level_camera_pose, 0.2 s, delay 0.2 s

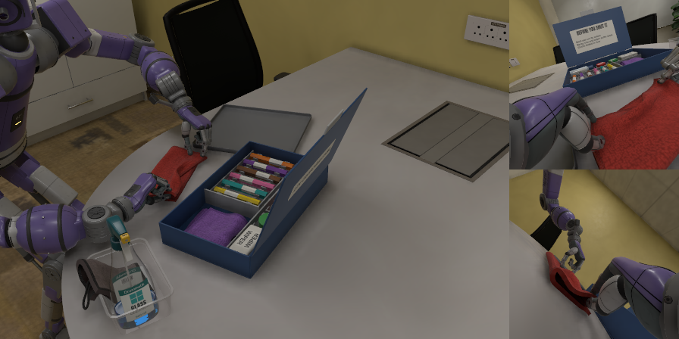R -269 819 1117, 62 60 51, 25 -77 59, 0, tips 16 38 124, 18 53 125, 7 45 63, -10 43 56. L -211 825 1326, -4 93 -35, -87 14 47, 16, tips 16 -25 124, 16 -69 125, 6 -43 74, -10 -40 66. Base. Camera 847, -2 56 83, 100 4 0
R433705529562560551525423559000t500500500i500500500m500500500r500500500 L447706581496593465413514547016t500500500i500500500m500500500r500500500 B500500500

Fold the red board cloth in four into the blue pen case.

Rt501515494i501487495r500499500 L447707581480594473415496552020t498503501i499498500
